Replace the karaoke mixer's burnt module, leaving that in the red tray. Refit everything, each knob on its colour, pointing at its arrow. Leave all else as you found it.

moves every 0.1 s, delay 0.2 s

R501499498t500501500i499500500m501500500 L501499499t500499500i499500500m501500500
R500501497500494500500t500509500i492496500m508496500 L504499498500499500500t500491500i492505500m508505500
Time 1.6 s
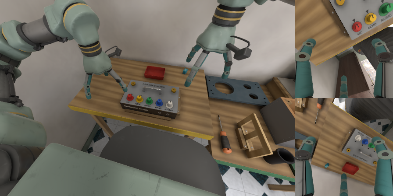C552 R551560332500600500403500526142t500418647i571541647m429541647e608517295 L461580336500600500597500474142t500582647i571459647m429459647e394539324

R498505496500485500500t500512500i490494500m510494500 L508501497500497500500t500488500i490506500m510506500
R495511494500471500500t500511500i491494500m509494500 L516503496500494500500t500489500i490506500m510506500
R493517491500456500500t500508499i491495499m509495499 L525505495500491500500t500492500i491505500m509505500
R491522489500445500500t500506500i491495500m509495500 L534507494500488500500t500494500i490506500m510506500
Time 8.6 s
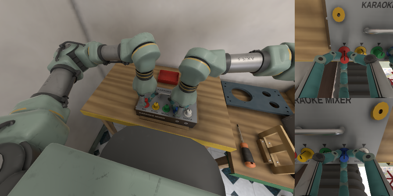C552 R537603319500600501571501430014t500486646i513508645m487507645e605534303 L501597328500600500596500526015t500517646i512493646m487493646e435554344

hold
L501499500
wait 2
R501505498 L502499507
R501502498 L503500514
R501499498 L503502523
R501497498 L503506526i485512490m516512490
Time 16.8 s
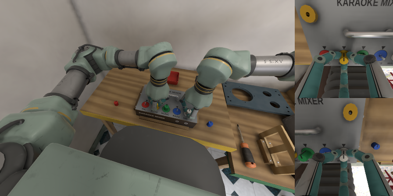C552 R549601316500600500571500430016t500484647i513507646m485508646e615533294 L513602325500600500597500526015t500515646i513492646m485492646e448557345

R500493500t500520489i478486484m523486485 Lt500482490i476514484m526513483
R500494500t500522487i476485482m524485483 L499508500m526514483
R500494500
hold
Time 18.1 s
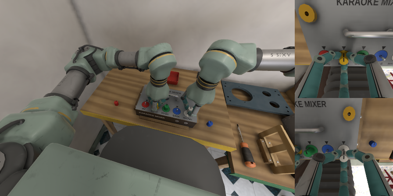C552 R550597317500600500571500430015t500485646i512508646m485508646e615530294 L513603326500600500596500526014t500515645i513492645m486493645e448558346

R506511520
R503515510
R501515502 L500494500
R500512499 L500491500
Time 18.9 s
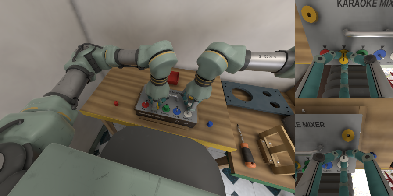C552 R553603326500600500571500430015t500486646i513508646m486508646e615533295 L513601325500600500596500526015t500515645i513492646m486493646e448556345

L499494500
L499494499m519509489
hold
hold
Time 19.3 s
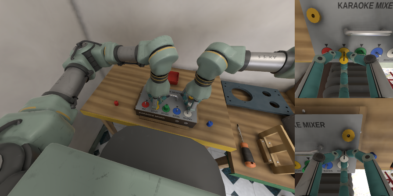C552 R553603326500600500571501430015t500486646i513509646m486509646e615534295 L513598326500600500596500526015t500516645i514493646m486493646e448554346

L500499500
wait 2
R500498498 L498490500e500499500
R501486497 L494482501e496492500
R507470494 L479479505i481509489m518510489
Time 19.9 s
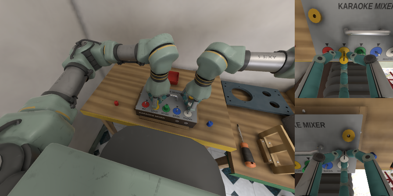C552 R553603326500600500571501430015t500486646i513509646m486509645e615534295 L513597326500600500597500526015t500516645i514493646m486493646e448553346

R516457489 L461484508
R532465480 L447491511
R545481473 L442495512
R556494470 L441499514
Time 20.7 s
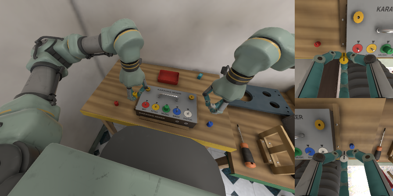C552 R573591315500600500571500430015t500486646i512509646m486509645e631527275 L487591332500600500596500526015t500516645i514493646m486493646e419549339

R526547485 L480550504e480533486
R513554492 L492551501
R505548497 L498541501
R501537499 L500530500t500485492i479510487m521512486
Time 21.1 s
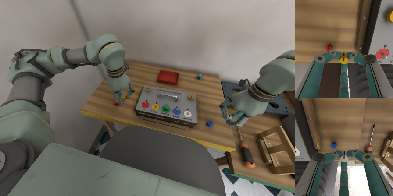C552 R588601307500600500571500430015t500486646i512509646m486509645e641534260 L474604336500600500596500526015t500516645i514493646m486493646e405557333

R499526499 L500521499t500487494i481509490m518511489
R499513499 L500511498
hold
hold
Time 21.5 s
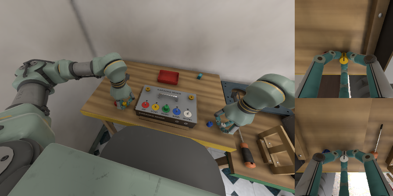C552 R589616306500600500571500430015t500486646i512509646m486509645e641542260 L473617336500600500596500526015t500516645i513492646m486494646e404564330

Lt500485492i479510487m521511487
Lt500483491i477512485m523512485
Rt500516492i481488488m519488489 Lt500486493i481510489m519510489
Rt500506498i493496497m507496497 L500499499t500495498i493503497m507504497
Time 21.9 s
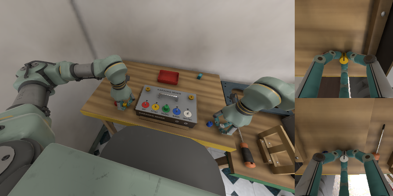C552 R589617306500600500571500430015t500486646i512509646m486509645e641543261 L473618336500600500596500526015t500516646i513492646m486494646e404565330

R499498499t500499500i501500500m499500500 Lt500501500i501500500m499500500
Rt500498500i502501500m499501500 Lt500502500i502499500m498499500
R499498499t500497499i502501499m498501499 L499499499t500503500i503498500m497498500
Rt500496499i503502499m497502499 Lt500504500i503498500m496498500
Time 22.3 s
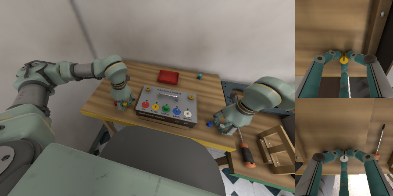C552 R589617306500600500571500430017t500485647i513509646m485510646e641543261 L474617336500600500596500526017t500517646i514492646m485493646e404565331

R500497500t500492500i506503500m493504500 L499498499t500507500i507496500m494495500
R500488499m495502501 L500493499t500508500m494495500
R500476499i504501501m498501501 L500487499t500505501i504497501m497497501
R499459500 L500477499t500501501
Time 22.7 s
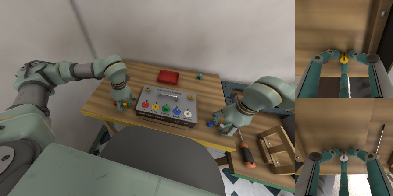C552 R589617306500600500571500430029t500478646i518512646m480513646e641543261 L473617336500600500596500526029t500523646i519489646m480490646e404565330

R498448501500501500500t500498500i503501500m498500500 L500469499t500499500
R493446506500508500500t500498500 L500461499
R488453510500518500500i502501500 L502458499t500499500
R485468514500534500500e488483519 L508458497
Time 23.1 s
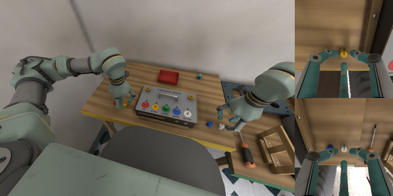C552 R589603306500600500570500429035t500474646i522513646m478513646e641537259 L473610336500600500596500526035t500526647i522487647m478488647e404561331

R485480515500548500500 L515461495
R484489515499558500500 L525469492
R483493516500561500500 L533477491
R481496518500562500500 L539487489
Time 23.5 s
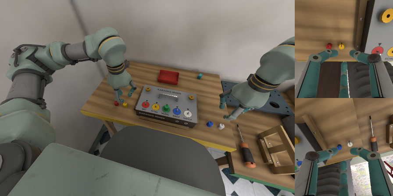C552 R585593311500600500543500410037t500473646i523513646m476513646e638530264 L476597335500600500597500526034t500525647i522487647m478488647e407552334

R480498519500562500500 L541493489
R479499520500563500500 L542498488
R479499520500563500500 L542499488
R479498520500562500500 L542499488e547505512
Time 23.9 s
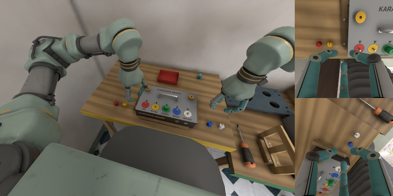C552 R578591318500600500462500408037t500473646i523513646m476513646e633532273 L490591331500600500596500526034t500525647i522487647m478488647e421549340

R479499520500562500500 L542499488
R479499519500562499500 L542499488
R479499520501562499500 L542499488
R479499520501562500500 L541499488
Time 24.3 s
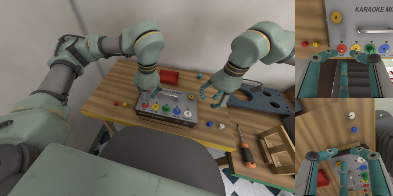C552 R572591324500600499413499451037t500473646i523513646m476513646e628535282 L503591328500600500596500526034t500525647i522487647m478488647e438549344

R479499520501562500500 L540500488
R480500519500562500500 L534505490
R481503517500559500500 L527512492
R485512513500545500500 L516519495e516519498
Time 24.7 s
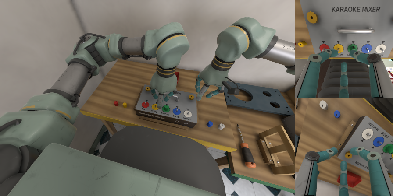C552 R563591333500600500405500532037t500473646i523513646m476513646e621539290 L520591324500600500596500526034t500525647i522487647m478488647e454549345

R489522509500529500500t500504500i497498500m503499500 L507523497t500495500i496503500m505502500
R493528505500513500500t500505500i496498500m504498500 L501522498i495503500
R497528502501505500500i496498500 L499519499t500495500i495503500m505503500
R499518500t500505500i496497500m504498500 L499511499t500495500i494503500m505503500
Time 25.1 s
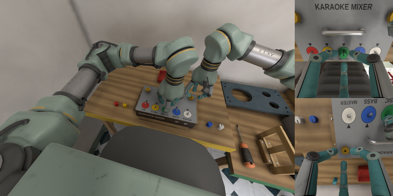C552 R559597337500600499434500575034t500475646i522513646m478513646e615546296 L526599322500600500596500526030t500522647i520488647m480489647e461555345

Rt500505500i496497500m504498500 Lt500495500i495503500m505503500
Rt500505500i496497500m504498500 Lt500495500i494503500m501500500
R499499499t500499500i501500500m504498500 Lt500495500i499501499m500500499
Rt500499500i501500500m504498500 Lt500495498i492504496m508505496
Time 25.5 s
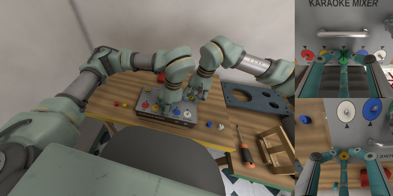C552 R558603338500600500435500576024t500481647i518510647m482510646e615552297 L525603322500600500596500526019t500517647i515491648m484491648e461559344

Rt500506498i493496497m505497498 Lt500488493i483510489m519511490
Rt500514494i483490492m514492492 Lt500485491i479512487m522513487
R499499498t500517492i479488488m518490488 L498499499
Rm518490489 Lt500485492i479512487m522511487
Lm522510487
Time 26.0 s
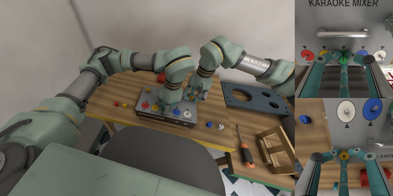C552 R558604338500600500435500576020t500482646i516510646m485508646e615552297 L525603322500600500596500526015t500514646i514492647m485493646e461559344

Ri482488489 Lt500483491i478513486m524511486
Lt500481489i475514483m526512483
Lt500480488i474515481m528513482
hold
R498501499 L498497499m528512482
R498505499 L498493499i474516481
R498508498 L498490499
R499509498t500517492i480486488m521490488 L498489499
R499511499t500519491i478485486m523489486 L498491500
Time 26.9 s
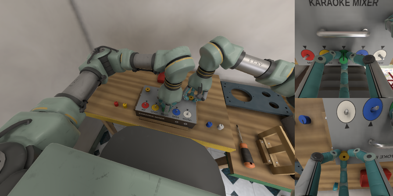C552 R558604338500600500435500576020t500483646i516510646m485508646e615552297 L525603322500600500596500526014t500514646i514493646m486493646e461559344

R499512499499500500500t500521489i475484483m525486483 L499493500
L499493500i472513481
L499493500
L499495500
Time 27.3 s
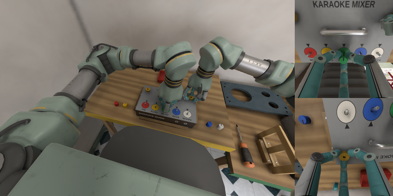C552 R558604338500600501435499576019t500483646i515510646m485508646e615552297 L525600322500600500596500526014t500514646i515493647m487492646e461557345

hold
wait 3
L500499501m525514483
hold
hold
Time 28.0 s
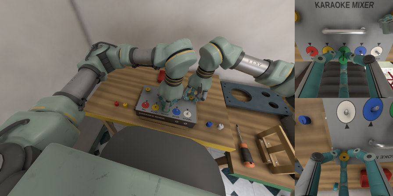C552 R558604338500600500435500576019t500483646i515510645m485508645e615552298 L525599322500600500596500526014t500514646i515493647m487492646e461555345

L500499501
hold
hold
hold
R499509499 L497489501
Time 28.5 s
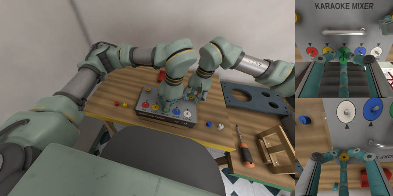C552 R558604338500600500435500576019t500483646i515510645m485508645e615552298 L525599323500600500596500526014t500514646i514493647m487492646e461555345

R499507499 L492480504
R499504499 L476478514
R499502499 L459485523
R498499499 L446493530e438496499
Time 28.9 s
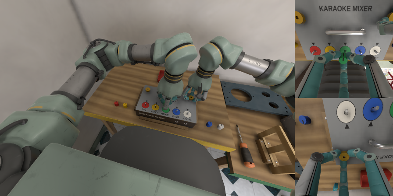C552 R558604338500600500435500576019t500483646i515510646m485508645e615552297 L524595324500600500596500526014t500514646i514493647m487492646e460553345

R498497499 L442497532e435498495
L441499532i471513481e435499491
L441498533e437495487
Rt500519490i478486486m522489486 L441498532e441496484
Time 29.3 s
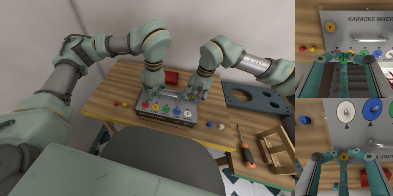C552 R558603338500600500435500576019t500483646i515510646m485508646e615551297 L509592332500600500596500526014t500514646i514493647m487492646e442549345

Rt500515493i482489490m517491490 L442500532
L444506531
Rt500517492i480487488m520489488 L448516530
Rt500519490i477486486m523488486 L459533522
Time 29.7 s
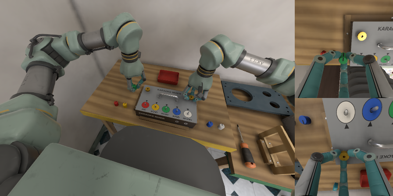C552 R558603338500600500435500576020t500483646i515510646m484508646e615551297 L486591345500600500596500526014t500514645i514492647m487492646e420548339

Rt500521488i475484483m525487483 L473548515
L487553506
L496549502
Rt500519490i478486486m522488486 L499537499
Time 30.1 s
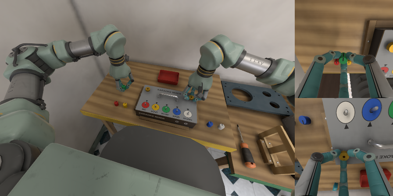C552 R558603338500600500435500576019t500483646i515510646m484508646e615551297 L472604353500600500597500526014t500514645i514492647m487492646e406552333

Rt500515493i483489490m518491490 L500526499
L501513499
hold
hold
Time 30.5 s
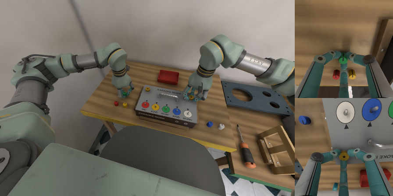C552 R558603338500600500435500576020t500483646i515510646m484508646e615551297 L472617354500600500597500526014t500514645i514492647m487492646e405560331

hold
Lt501481490m526512483
hold
R501498499
hold
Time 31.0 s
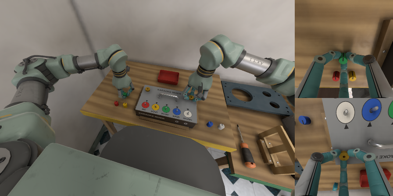C552 R558603338500600500435500576020t500483646i515510646m484508646e615551297 L472617354500600500596500526014t500514645i514492647m487492646e405561332

R502498499
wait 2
Rt500516492i480487488m518489489
Rt500515493i481488489m517490490 Lt501486492i477511486m521510488
L500499498t500495498i492504497m507503497
Lt500501500i501500500m499500500
Lt500502500i502499500m498499500
